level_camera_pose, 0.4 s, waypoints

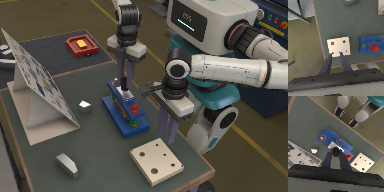R -27 615 817, -1 100 0, 84 0 -54, 26. L 108 625 576, 0 100 0, -52 0 86, 33. Base. Camera 1634, 4 64 77, 100 -7 0
R493654454499600500584500446026 L527656394500600500448500586033 B500500500

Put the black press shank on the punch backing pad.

R493656454499600500584500446000
